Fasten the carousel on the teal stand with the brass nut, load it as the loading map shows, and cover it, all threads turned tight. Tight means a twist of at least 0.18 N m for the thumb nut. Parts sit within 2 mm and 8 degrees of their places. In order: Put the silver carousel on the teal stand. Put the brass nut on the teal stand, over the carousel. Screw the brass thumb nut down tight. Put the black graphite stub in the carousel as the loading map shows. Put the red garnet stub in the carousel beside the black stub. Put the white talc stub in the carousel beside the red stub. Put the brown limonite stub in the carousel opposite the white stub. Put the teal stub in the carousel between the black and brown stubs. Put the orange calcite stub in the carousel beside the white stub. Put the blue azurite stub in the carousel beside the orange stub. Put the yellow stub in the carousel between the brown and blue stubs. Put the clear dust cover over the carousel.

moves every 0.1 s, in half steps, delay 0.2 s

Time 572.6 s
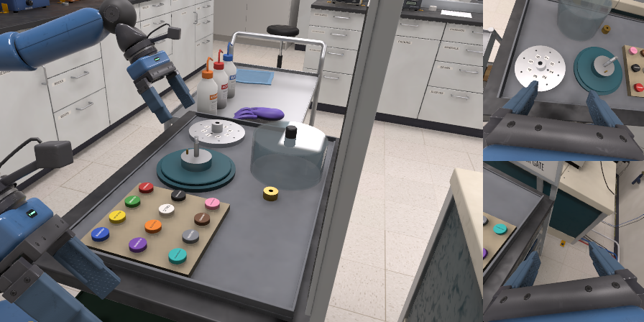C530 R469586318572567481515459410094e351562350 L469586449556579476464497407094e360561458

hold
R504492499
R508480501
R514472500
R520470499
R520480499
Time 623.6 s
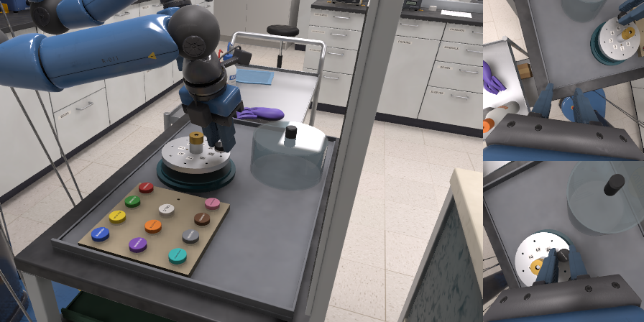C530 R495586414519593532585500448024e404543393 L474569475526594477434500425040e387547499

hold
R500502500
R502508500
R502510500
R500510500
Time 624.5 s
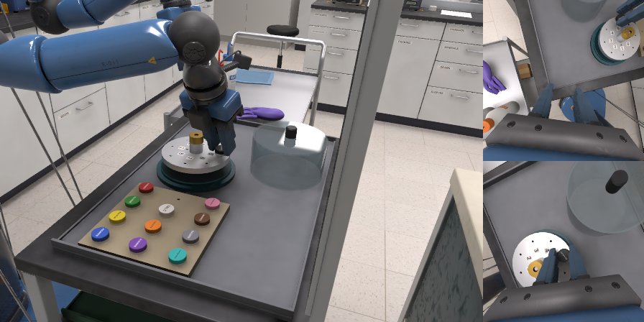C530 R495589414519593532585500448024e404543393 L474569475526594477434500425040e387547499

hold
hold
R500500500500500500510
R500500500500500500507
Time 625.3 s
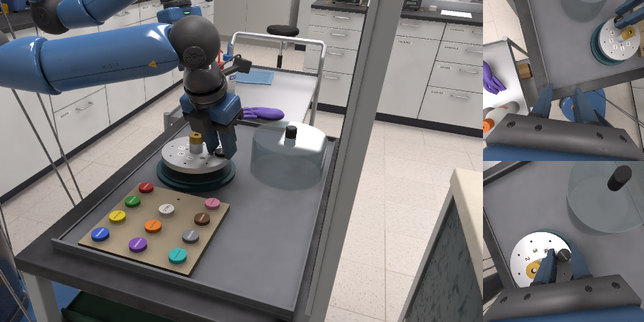C530 R495590414519593532585500448031e404543393 L474569475526594477434500425040e387547499

R500496500
R500484500
R497472494
R483478470500506500500
R465492445500512500503
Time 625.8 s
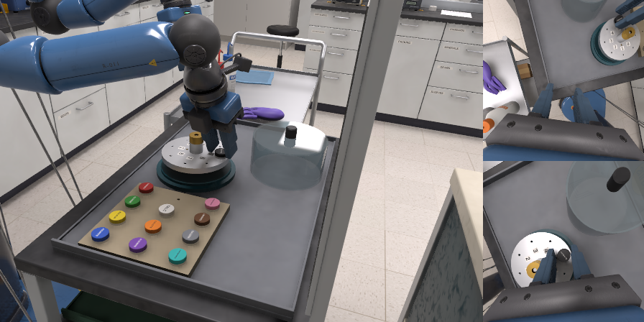C530 R495589414519593532585500448031e404543393 L474569475526594477434500425040e387547499

R441500430500518500500
R425502428500522500500
R410508441500522500500
R405516458500520500500
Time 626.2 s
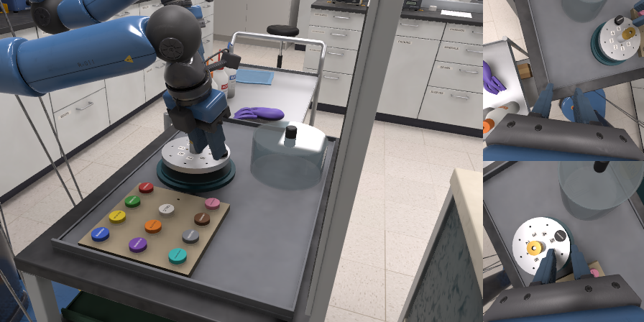C530 R488586403522593530581500441031e396545391 L474569475526594477434500425040e387547499

R418524478500516500500
R440526491500512500500
R463522497500508500500
R484516500
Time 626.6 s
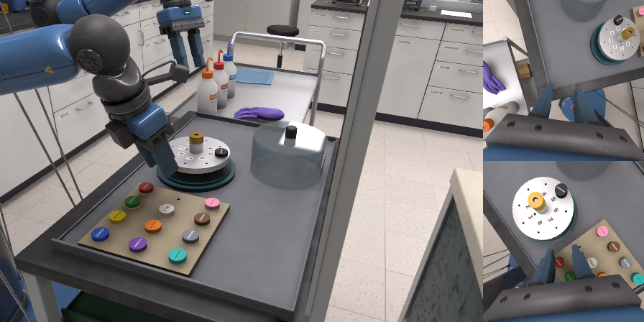C530 R469589393527592527571500430034e376547392 L474569474526594477434500425040e387547499

R494508501
hold
R500500500
hold
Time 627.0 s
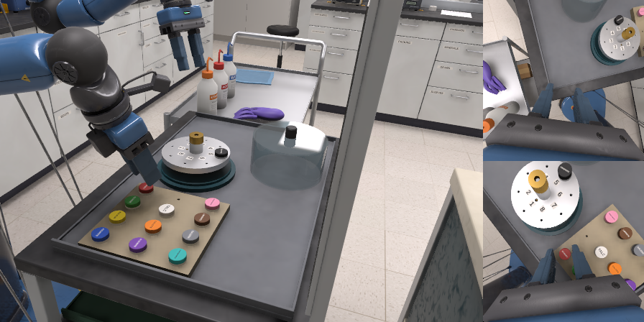C530 R463592393528592526569500427034e369547394 L474569475526594477434500425040e387547499

hold
R500510500
R500522500
R498524500
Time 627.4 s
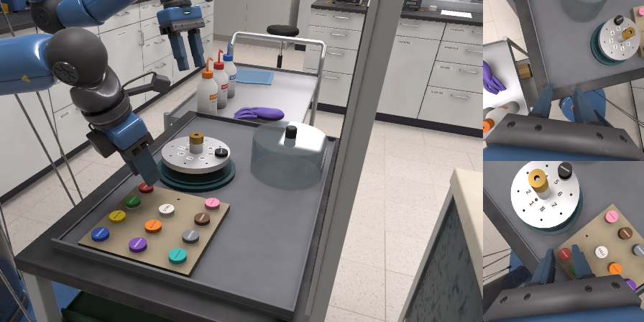C530 R463593393528592526569500427034e369547394 L474569475526594477434500425040e387547499

R500520500500500500483
R500512500
R500506500
hold
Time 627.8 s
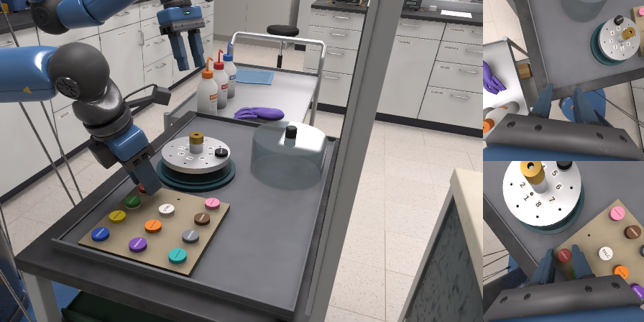C530 R463597393528592526569500427034e369547394 L474569475526594477434500425040e387547499

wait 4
R500500500500500500504
hold
hold
R500484500
R500464500
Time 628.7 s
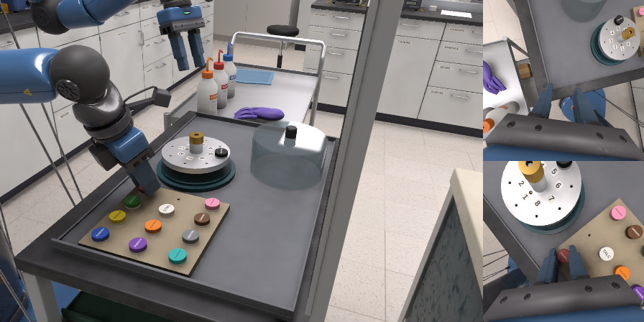C530 R463598393528592526569500427024e369547394 L474569475526594477434500425040e387547499

R507438507
R514418514500498500500
R524410525500494500500
R535414533500490502500
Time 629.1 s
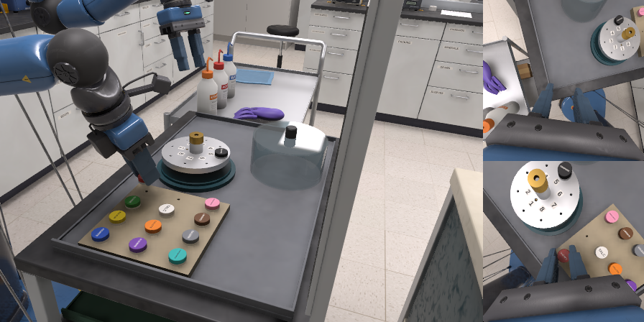C530 R464590394528592526569500427024e370547394 L474569475526594477434500425040e387547499

R547436546500488502500
R559462558500486500500
R569488569502484500500
R573508572502484500500
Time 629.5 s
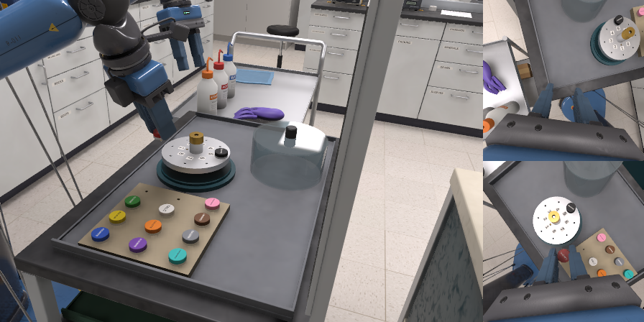C530 R471573401525593527573500432024e382547392 L474569475526594477434500425040e387547499

R569530567500484500500
R560546560500486498500
R543552544502490498500
R528550528502492498500
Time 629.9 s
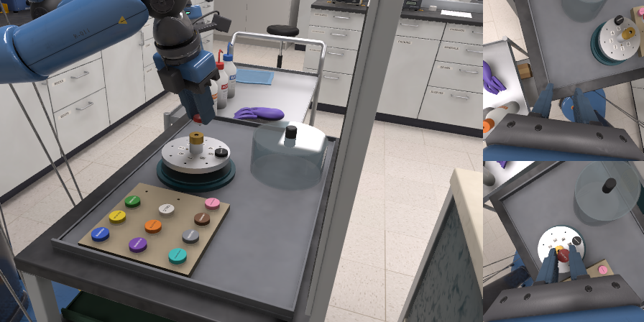C530 R487574416521593530581501441024e398545393 L474569475526594477434500425040e387547499

R514536514
R505522503
R502512500
R500508500
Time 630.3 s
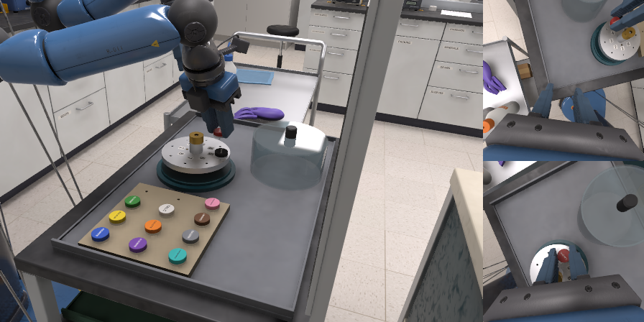C530 R494584423520593532584500446024e404543395 L474569475526594477434500425040e387547499

hold
hold
hold
hold
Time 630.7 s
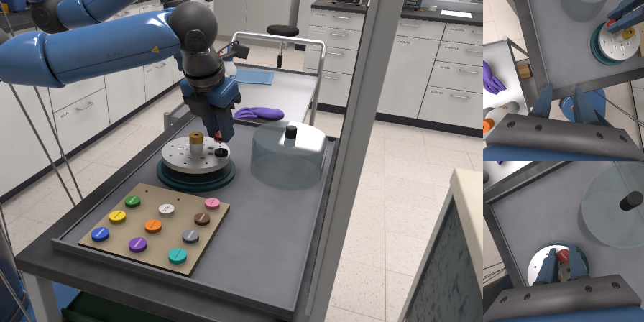C530 R494586423520592532584500446024e403543395 L474569475526594477434500425040e387547499

hold
R500504500
R500508500
R500510500
R500512500
R498512500
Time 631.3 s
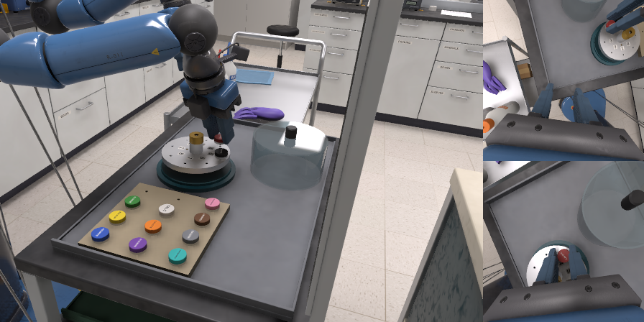C530 R494587423520592532584500446024e403543395 L474569475526594477434500425040e387547499

R498512498
R500506500
R500502500
hold
